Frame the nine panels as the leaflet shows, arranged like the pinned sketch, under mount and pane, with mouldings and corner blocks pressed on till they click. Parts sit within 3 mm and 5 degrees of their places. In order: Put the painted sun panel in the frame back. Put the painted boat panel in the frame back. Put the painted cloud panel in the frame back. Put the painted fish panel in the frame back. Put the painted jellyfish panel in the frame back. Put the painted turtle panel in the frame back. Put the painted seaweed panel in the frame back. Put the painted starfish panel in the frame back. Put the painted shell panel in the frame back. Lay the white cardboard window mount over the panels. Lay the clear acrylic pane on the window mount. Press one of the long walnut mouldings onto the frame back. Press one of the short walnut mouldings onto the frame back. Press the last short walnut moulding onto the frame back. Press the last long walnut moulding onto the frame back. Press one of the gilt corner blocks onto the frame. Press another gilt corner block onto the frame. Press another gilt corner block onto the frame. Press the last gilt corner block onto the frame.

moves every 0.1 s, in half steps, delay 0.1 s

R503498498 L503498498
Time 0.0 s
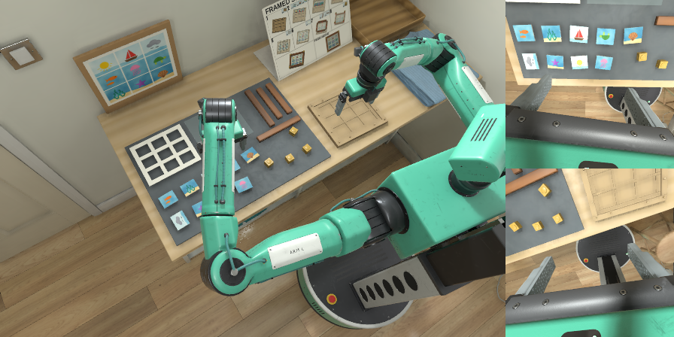C565 R589729413500600499592500539110e661714457 L487732372500600500592500538110e494699281

B500503501
B501509504
B502518509
B502527514
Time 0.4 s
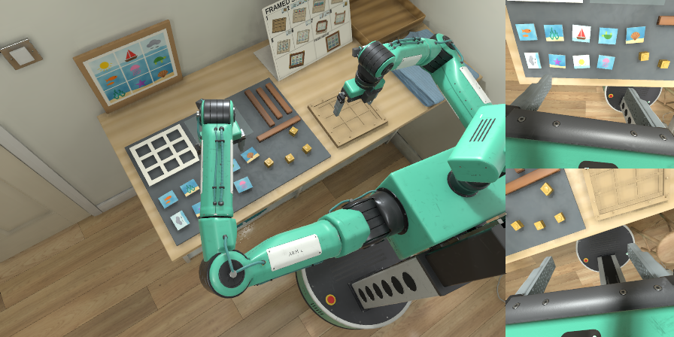C565 R587729412500600499592500539110e659714456 L484732370499600500592501539110e492700280

B502536517
B503544520
B504550524
B504555527
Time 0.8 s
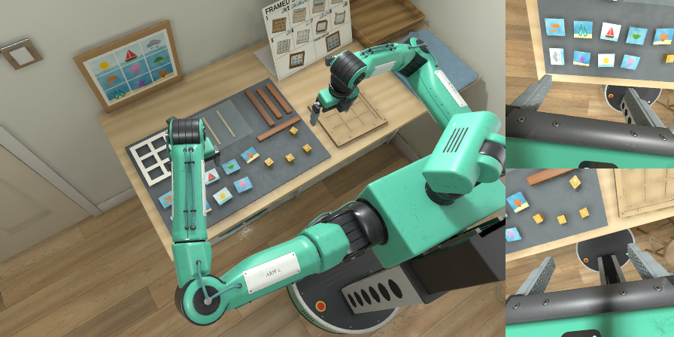C565 R565729402500600499590500545110e637714452 L465732354500600500590500545110e480700267

B504559529
B504563530
B503565531
B503565531
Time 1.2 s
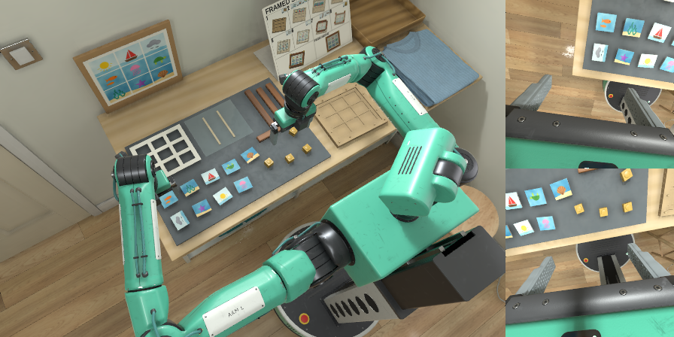C565 R533729385500600499585500553110e601714441 L438732328500600500585500552110e461700244

R504498500 B504563531
B504561530
B504558528
B504553525
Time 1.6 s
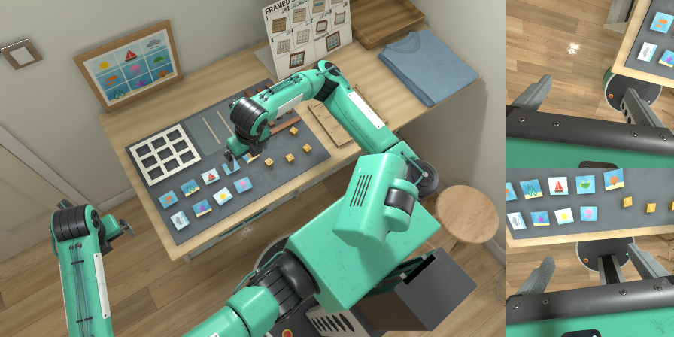C565 R501730364500600499580500560110e564714427 L412732298500600500580500560110e443699216

B503547523
B503540520
B503532516
B502524511
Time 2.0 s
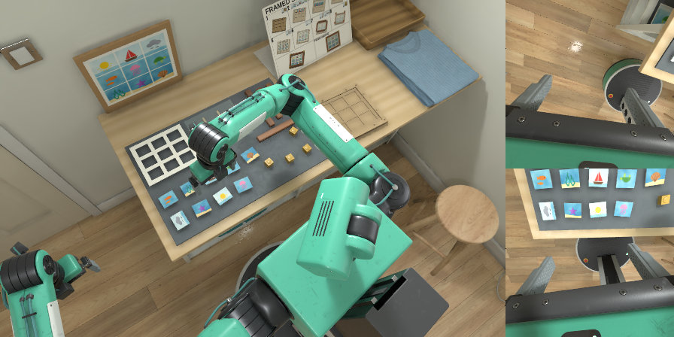C565 R480729347501600500576500566110e537714413 L395732276500600500576500565110e431699195

B501515507
hold
hold
hold
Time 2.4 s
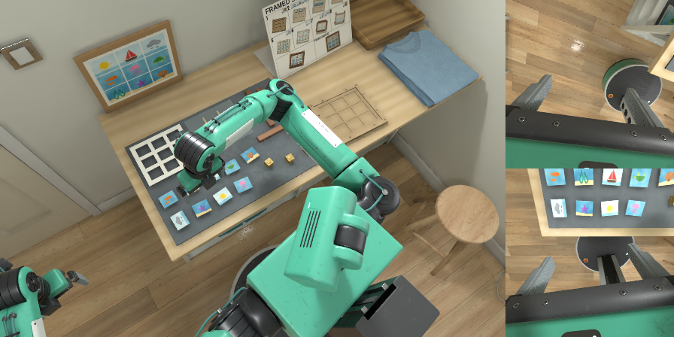C565 R475729343501600500574500567110e528714408 L391732270500600500574500567110e428699187

hold
hold
hold
hold
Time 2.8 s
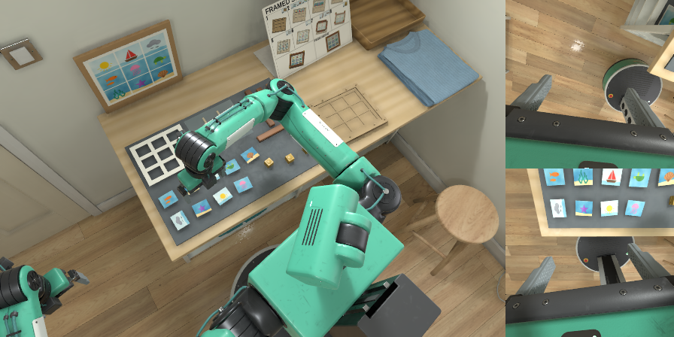C565 R475730343500600500574500567110e528714408 L391733270500600500574500567110e428700187

hold
hold
hold
R504512502500500500495e509492506
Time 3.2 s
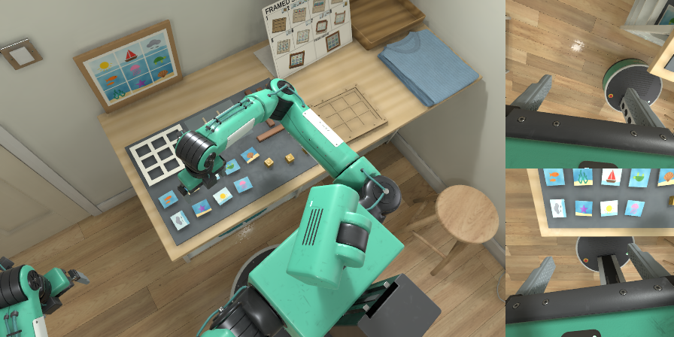C565 R475729343500600500574500567110e528714408 L392732270500600500574500567110e428699187

R507528508500500500480e521482515
R512550516500502500500e537476527
R513572522500504500483e547470532
R514584527e549474531
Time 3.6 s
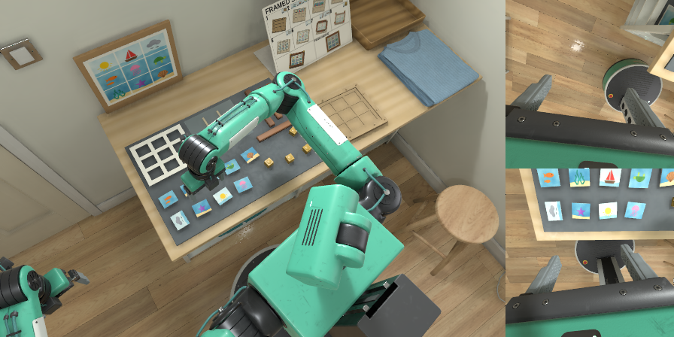C565 R476739346501600500575499566080e533710412 L392732270500600500574500567110e428699187

R515590528499502503495e537508527
R515594528499504503500e527544526
R515594528500504500500e524556525
R515592528e520554518
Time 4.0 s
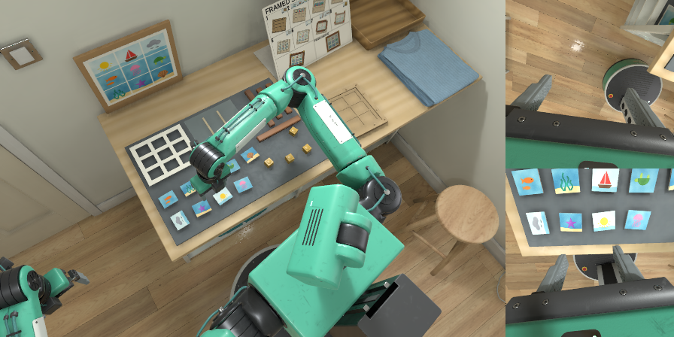C565 R479759352500600500577500564068e542711418 L392732270500600500574500567110e428699187

R514592527500502500500e522554517
R513588522501504502500e520550514
R511580519
R508558514
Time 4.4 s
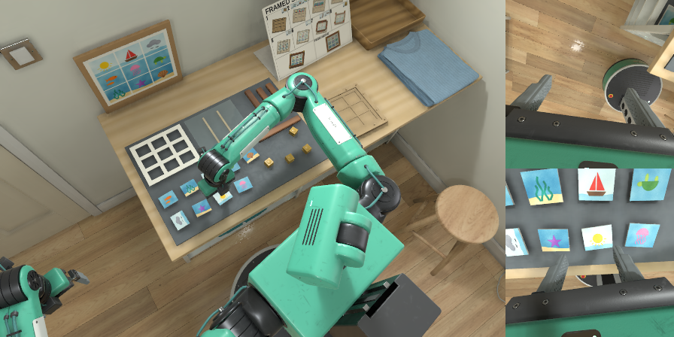C565 R482780358500600500578500562068e547723422 L392732270500600500574500567110e428700187

R506536506
R503516501
hold
hold
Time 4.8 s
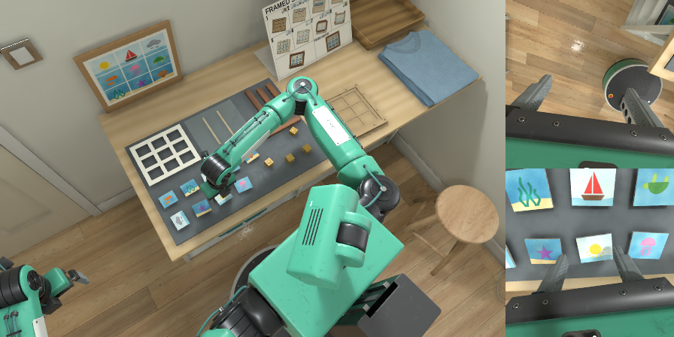C565 R482787359500600500578500562068e549729423 L392732270500600500574500567110e428700187

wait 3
R504496500
hold
R504498500
hold
hold
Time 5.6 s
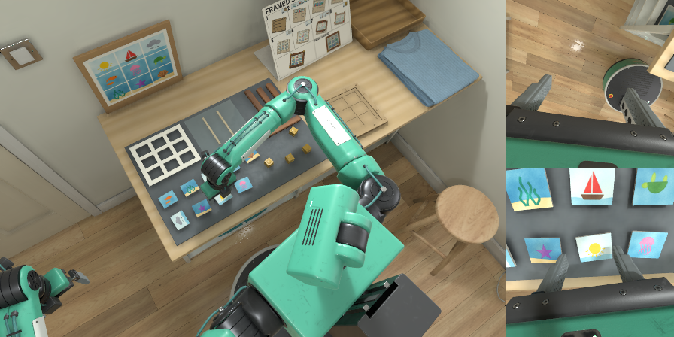C565 R482787359500600500578500562068e549729423 L392732270500600500574500567110e428700187

R509510504498502501500
R514522508498504501500
R511526507500504500500
R507524503500504500500
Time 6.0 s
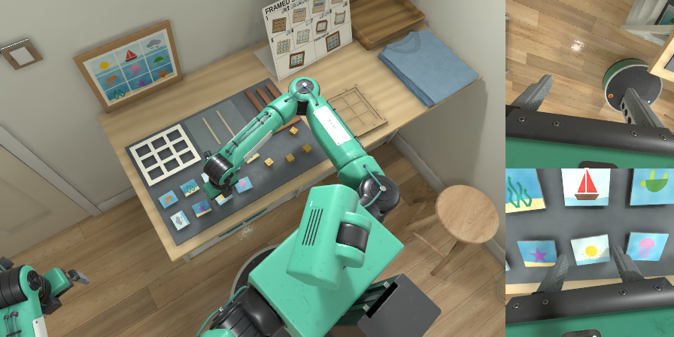C565 R484790360500600500579501561068e551730424 L392732270500600500574500567110e428700187

R504514500
hold
hold
R503498501500500500486
hold
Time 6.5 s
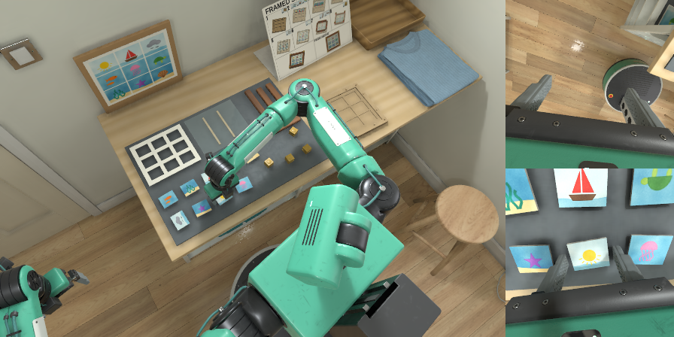C565 R484793360500600500580500560068e552732424 L392732270500600500574500567110e428700187

hold
hold
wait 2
R503484501
R507468503
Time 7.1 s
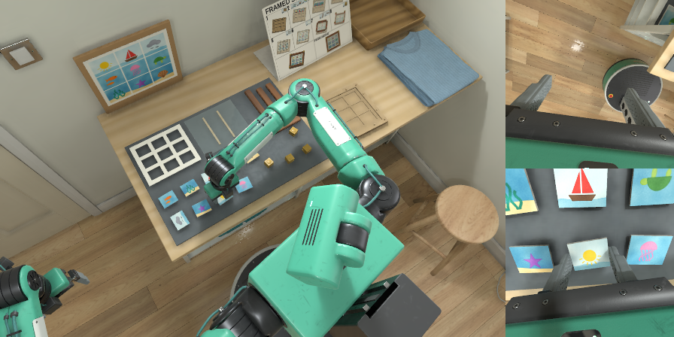C565 R484793360500600499580500560056e552732424 L392732270500600500574500567110e428700187

R525456522
R547452544500502500500e561472528
R567466560e586474534
R577486570500502500500
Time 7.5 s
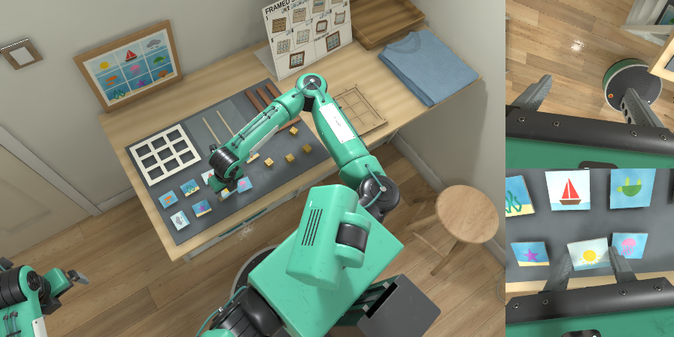C565 R489784365500600499581500559056e559727428 L391732270500600500574500567110e428700187

R579498574500504500500
R578498575500504500500
R578500572
R578500572500502500500e618496506
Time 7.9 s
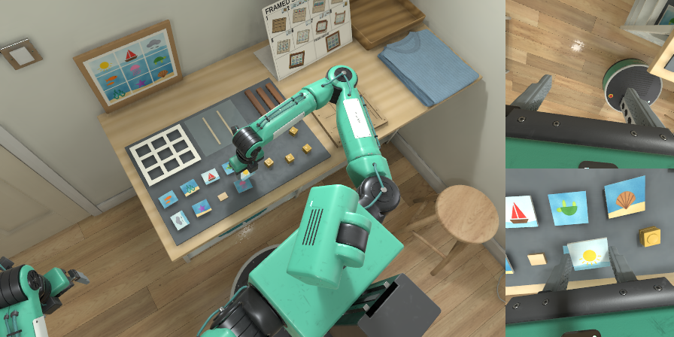C565 R506783381499600499582501557056e584726434 L392732270500600500574500567110e428700187

R578500575500504500500e617494497
R579498574e613494490
R579498574500502500500
R577500573500504500500
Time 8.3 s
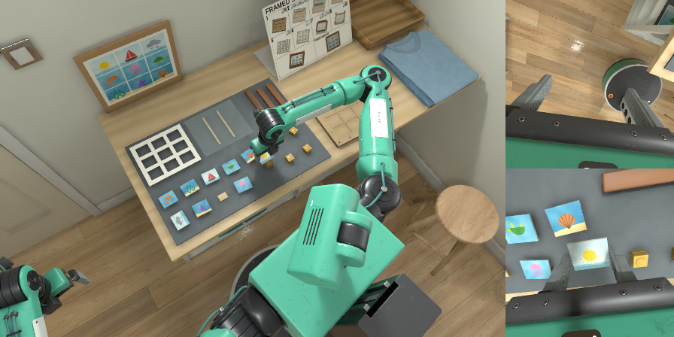C565 R524783397499600499583502556056e611725433 L392732270500600500574500567110e428700187

R577500573
R579500574500502500500
R579498574500504500500
R578498572e578492462
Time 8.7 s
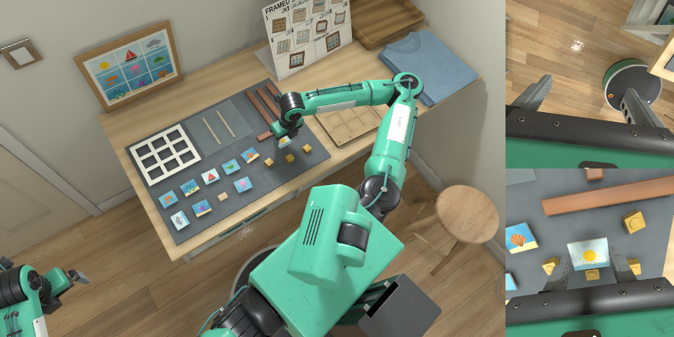C565 R541783414498600498584502554056e634726426 L392732270500600500574500567110e428700187

R577498573502502499500
R577500573502504499500
R578500572500504500500
R578498572
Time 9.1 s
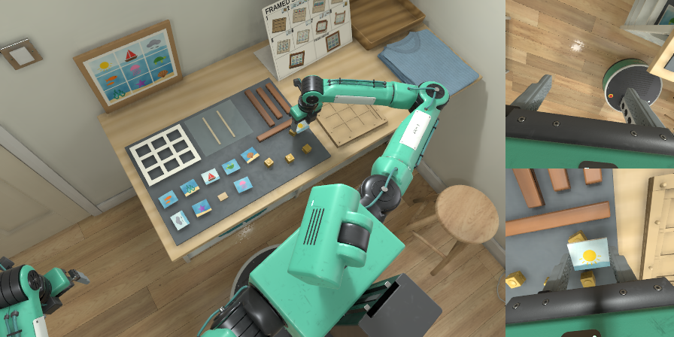C565 R558783430498600499585502552056e651725416 L392732270500600500574500567110e428700187

R577500573500502500500
R576502571500504500500
R571512567
R563526558502502499500
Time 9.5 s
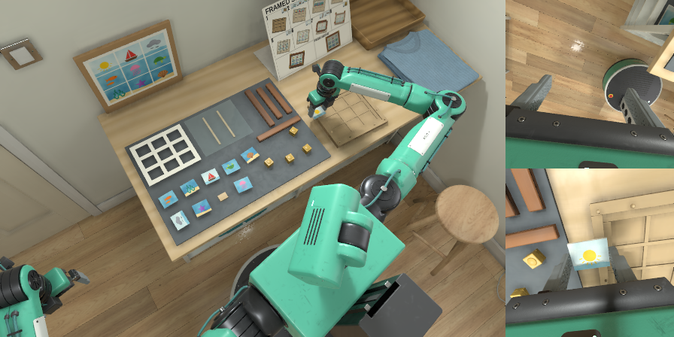C565 R576783446497600498586503550056e661725408 L392732270500600500574500567110e428700187

R540532535
R515528514
R504516502
hold
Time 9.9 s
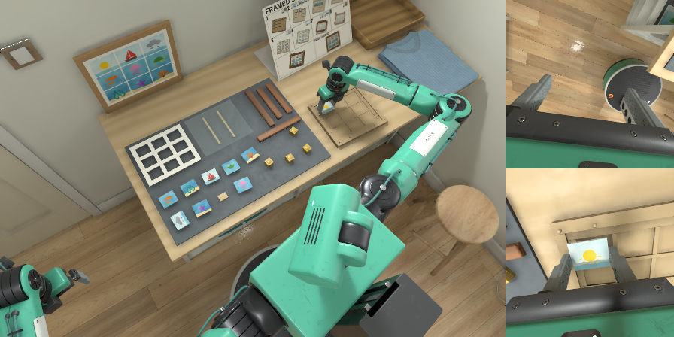C565 R585790455498600498587503550056e664725406 L392732270500600500574500567110e428699187

hold
hold
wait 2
R499498498
hold
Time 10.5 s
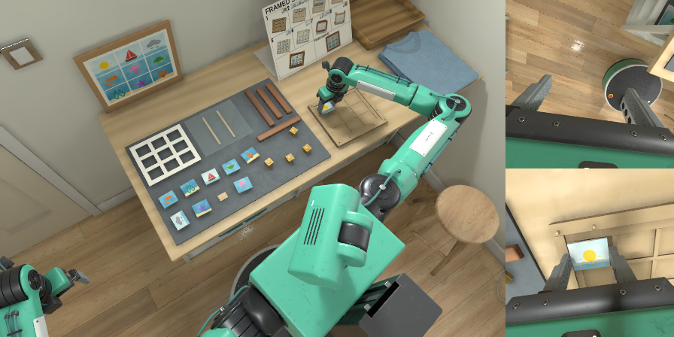C565 R585791455498600499587502549056e664725406 L392732270500600500574500567110e428699187

hold
hold
R511504496497502502500
R519508496493502504500
R515510498495502503500
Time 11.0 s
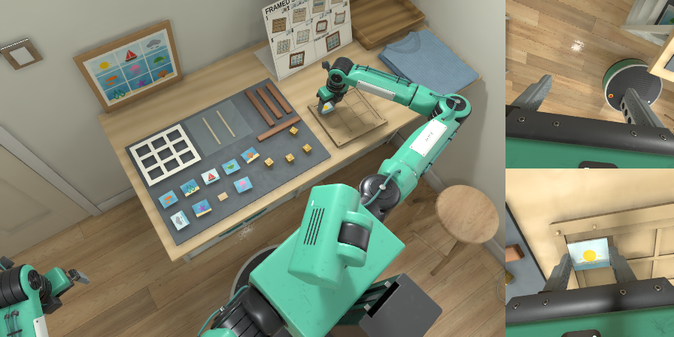C565 R585791455498600498587503549056e664725405 L392732270500600500574500567110e428699187

R506510499
R501510497
R499506498
R501502502
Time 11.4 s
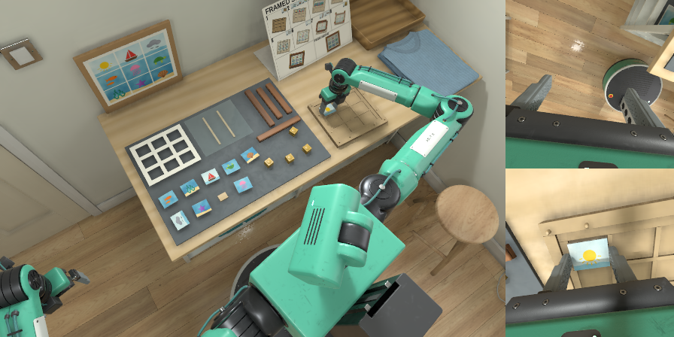C565 R587794454496600495588506548056e665725405 L392732270500600500574500567110e428699187

R502500503
R501500502504500500500
R502500499506500499500
R501500497504500500500
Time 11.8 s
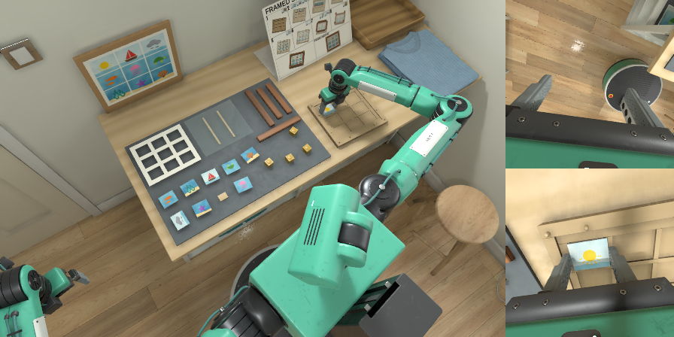C565 R587794455496600497588505548056e665725405 L392732270500600500574500567110e428699187

hold
hold
R502500499500500500504
hold
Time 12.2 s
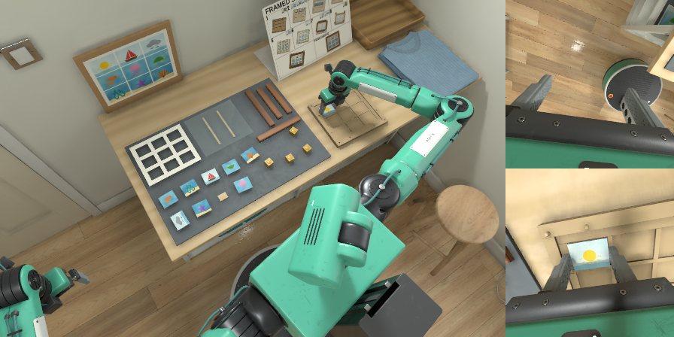C565 R587794455497600499588503548056e665725404 L392732270500600500574500567110e428699187

hold
hold
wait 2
R502484499
R498468497500498500500
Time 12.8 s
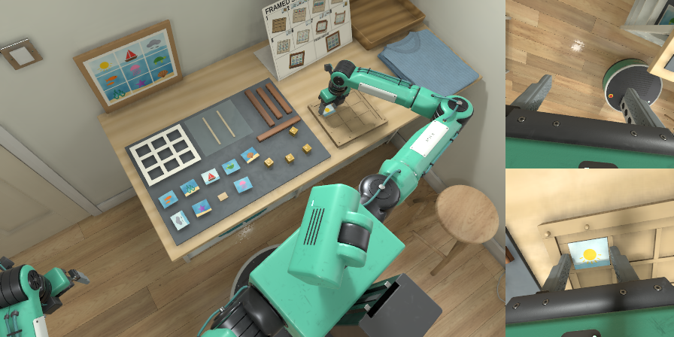C565 R587794455497600499587503548060e665725404 L392732270500600500574500567110e428699187

R476454484500490500500
R453448465500480500500
R432462452500474500500
R419482444500468500500
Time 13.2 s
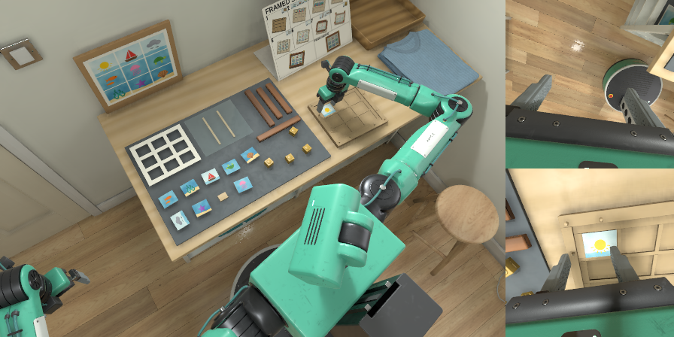C565 R582785451497600499583503555060e664725406 L392732270500600500574500567110e428699187

R413494441502466499500e449498543 Le500500500
R414498440502466499500
R415496441500466500500
R415500441498466501500
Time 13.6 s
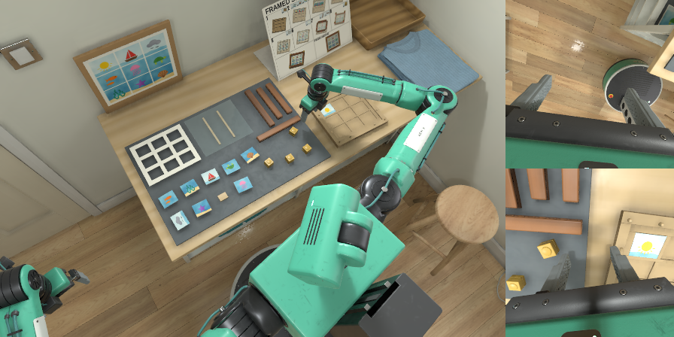C565 R563783439498600499567502574060e653725415 L392732270500600500574500567110e428700187

R413500441500466500500
R414498440500466500500
R414498440500466500500e410498540
R415498441500466500500e405494536
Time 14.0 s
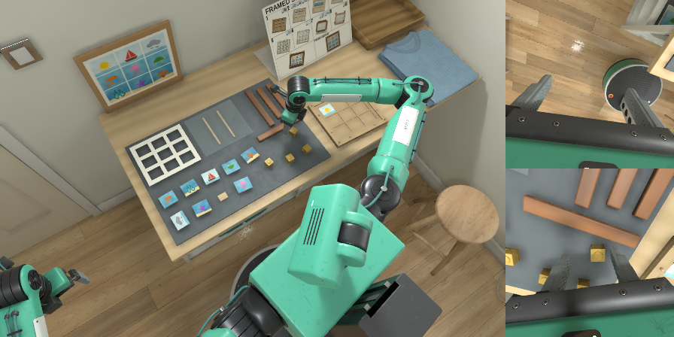C565 R543783426499600498545502589060e637726425 L392732270500600500574500567110e428700187

R414498442501466502500e402496531
R413498441501466502500
R414498440500466500500
R415498441500466500500
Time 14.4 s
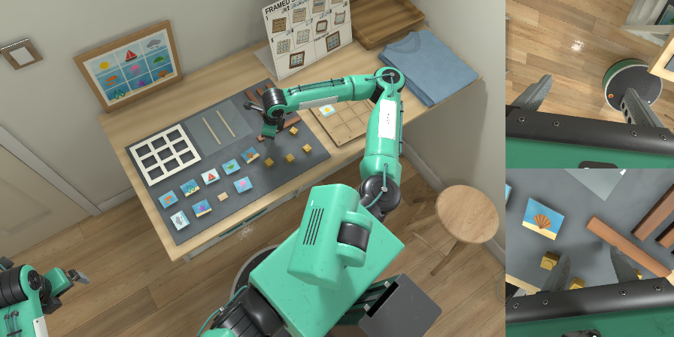C565 R523783413500600499520501598060e615725432 L392732270500600500574500567110e428700187

R415498441501466502500
R415498441501466502500e393496501
R415498441500466500500
R415498441500466500500
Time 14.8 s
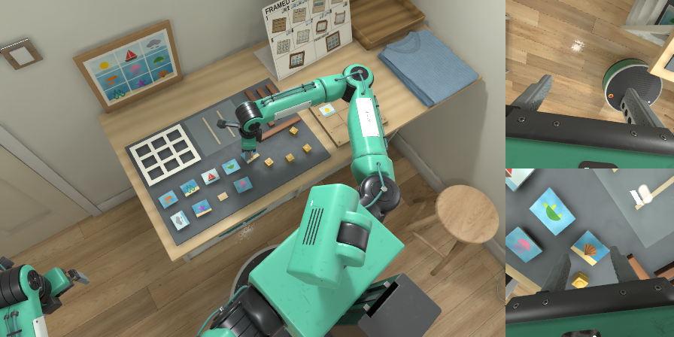C565 R504783400500600499493501600060e590726434 L392732270500600500574500567110e428700187

R415498441501466502500
R418498442501466502500
R422502444501468502500e403500470
R428510450499472503500e416502469
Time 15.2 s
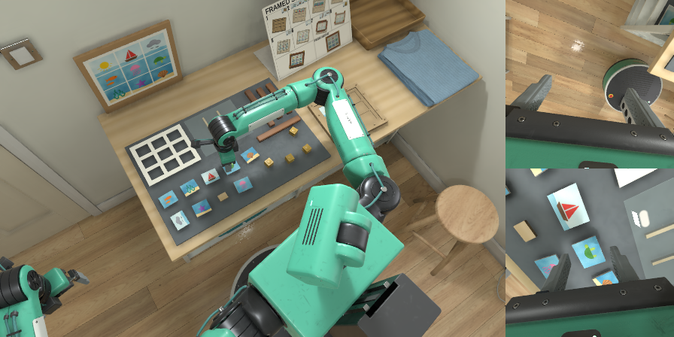C565 R484783387501600500467501594060e566726430 L392732270500600500574500567110e428700187

R452516466499480503500
R478518483501490502500
R495512496
hold
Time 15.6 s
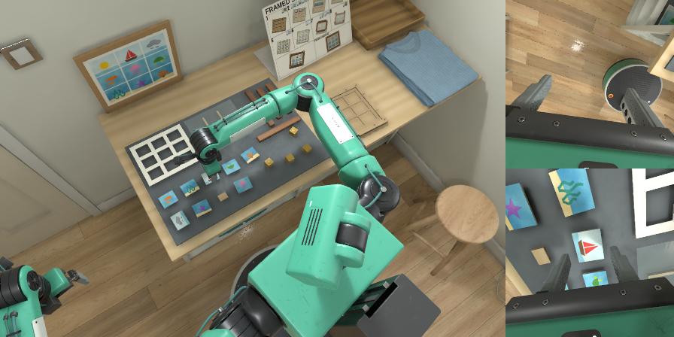C565 R472786379500600500453500588060e553727425 L391732270500600500574500567110e428700187

hold
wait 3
R504498500
hold
hold
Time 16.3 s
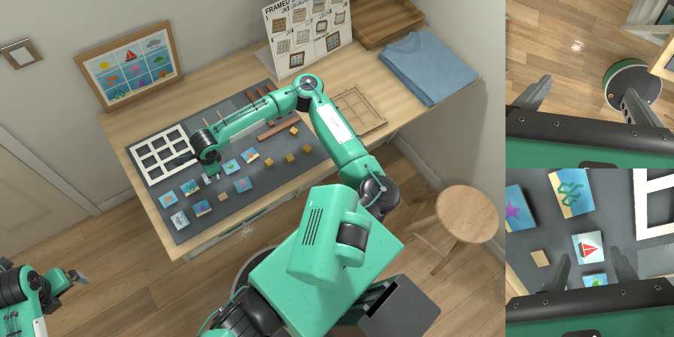C565 R472787379500600500453500588060e553728425 L392732270500600500574500567110e428700187

R503498501
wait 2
R503512501
R502524499
R503528498
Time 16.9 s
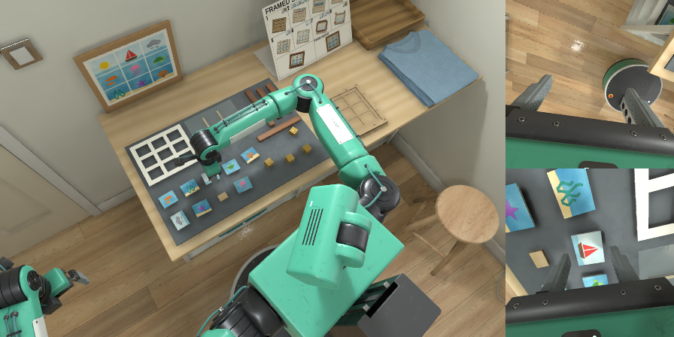C565 R472789380500600500453500588060e553728425 L392732270500600500574500567110e428700187

R503522498498502501500
R502512499
R503504501500500500500
hold
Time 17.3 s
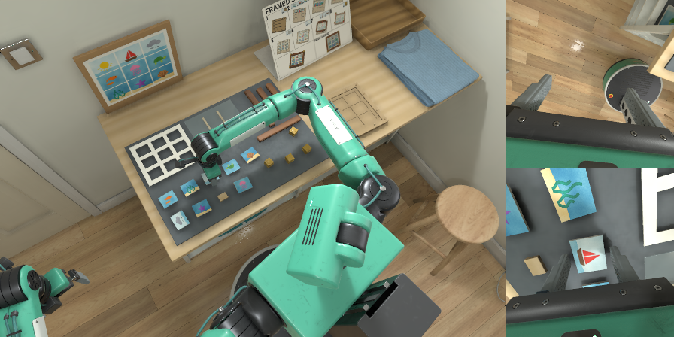C565 R472793379500600499454501589060e553731425 L392732270500600500574500567110e428700187

R502498499500500500484
hold
hold
hold
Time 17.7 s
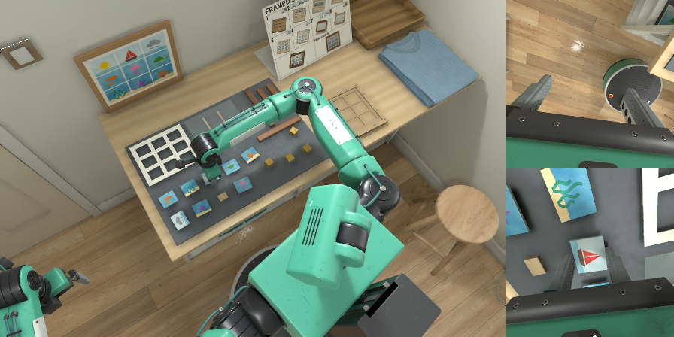C565 R472793379500600499454501589046e553731425 L392732270500600500574500567110e428700187

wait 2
R503484501
R507468503
R528456516
R552454532
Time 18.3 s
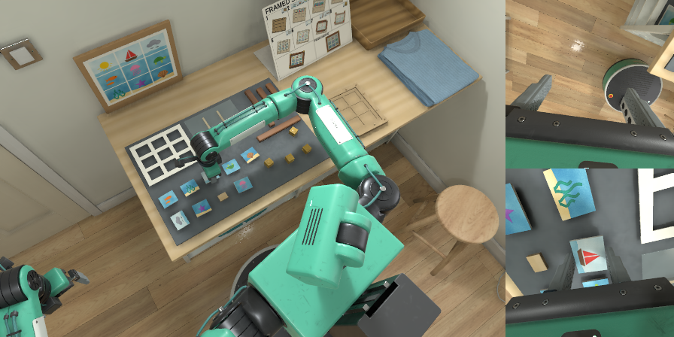C565 R473790380500600499453500589046e554730425 L392732270500600500574500567110e428700187

R570466546e576478529
R583486553
R588496557
R588498557
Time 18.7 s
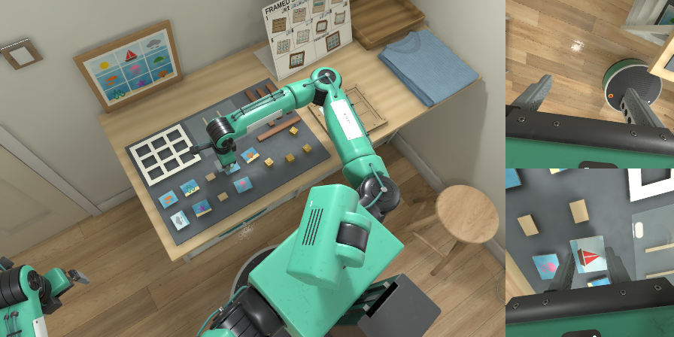C565 R487783389500600499454500589046e570726431 L392732270500600500574500567110e428700187

R587498555499498498500
R585500556e601494509
R586500558
R588498557
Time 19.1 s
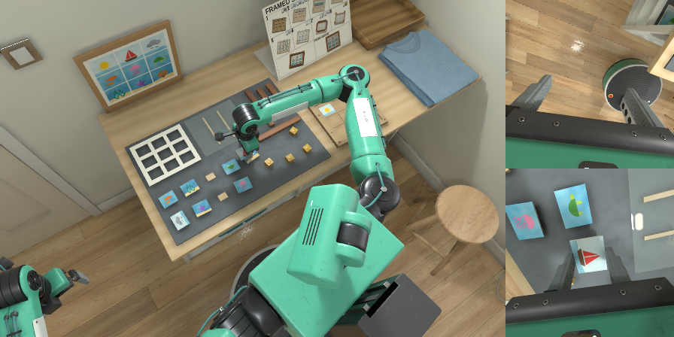C565 R506783401500600499453501588046e593726434 L392732270500600500574500567110e428700187

R588498557
R588500557
R587500555e593494479
R587500555
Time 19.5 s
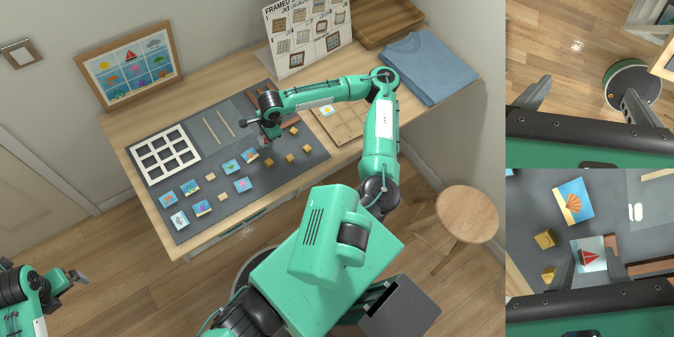C565 R525783414500600499453501588046e617726432 L392732270500600500574500567110e428700187

R585498556
R585500556
R587498555
R588498557
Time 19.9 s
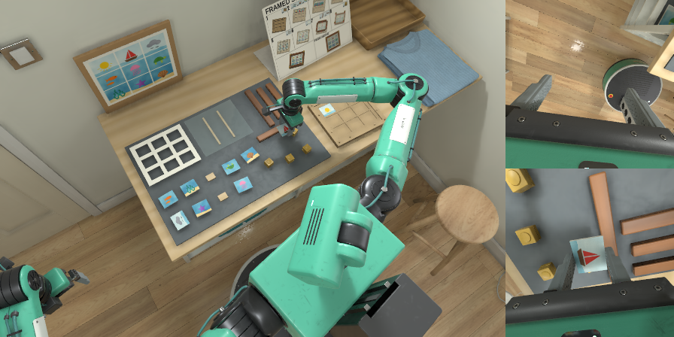C565 R544783426500600499453501588046e637725424 L392732270500600500574500567110e428700187

R588500557499498498500
R587500555
R585498556
R584498554502500499500
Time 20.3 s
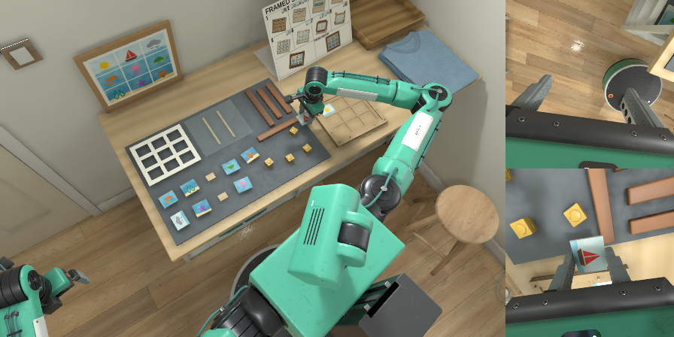C565 R564783439500600498452502588046e653726415 L392732270500600500574500567110e428700187

R586500553
R587500555
R585500556
R582504555
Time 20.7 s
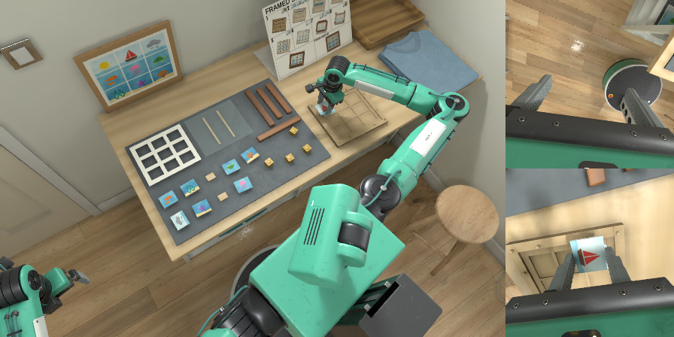C565 R583783451501600498452502588046e664725406 L392732270500600500574500567110e428700187

R576520548
R563536539
R537538522
R514530508
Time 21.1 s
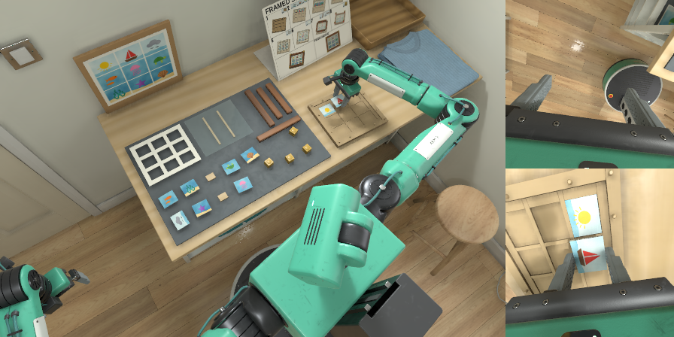C565 R600788462501600498452502588046e668725401 L392732270500600500574500567110e428700187

R503514501
hold
hold
hold
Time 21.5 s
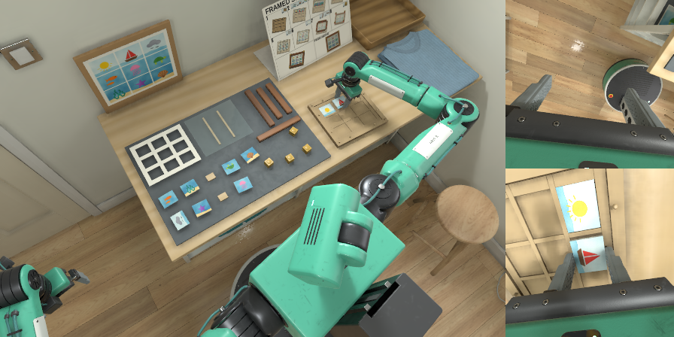C565 R601792463501600499452502588046e668725401 L392732270500600500574500567110e428700187

hold
hold
R499498498
R498498497
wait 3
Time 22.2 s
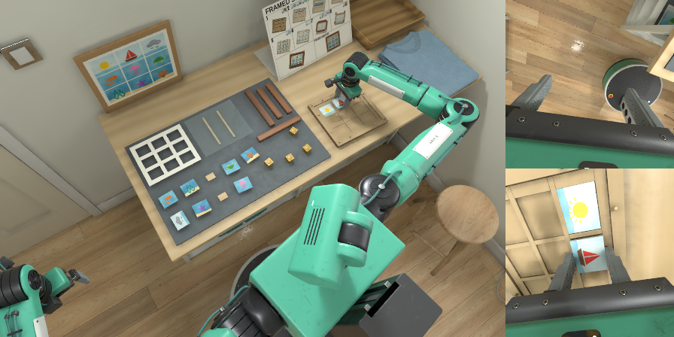C565 R601792463501600499452501588046e668725401 L392732270500600500574500567110e428700187

R501502497494498501500
R500506496492498502500
R500506496495500503500
R501504497
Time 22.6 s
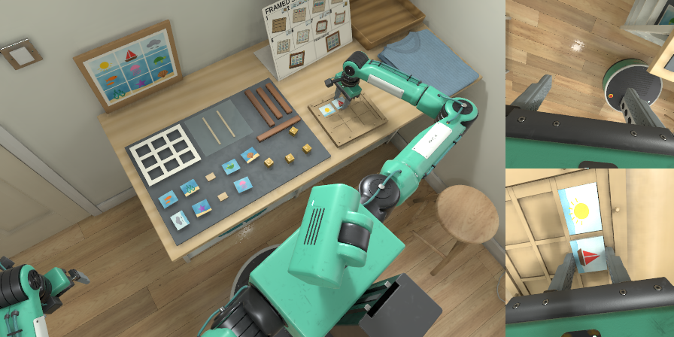C565 R601793463500600495451504587046e668725402 L392732270500600500574500567110e428700187

R503502501
R502500503
R501500502504500500500
R500500500508500498500
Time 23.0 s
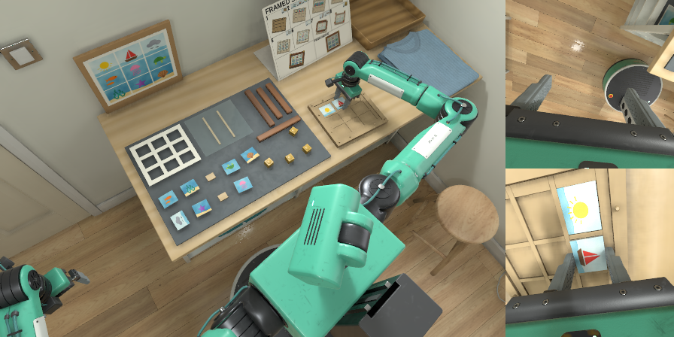C565 R601794463499600495451504587046e668725402 L392732270500600500574500567110e428700187

hold
hold
R501498497501500502504
hold
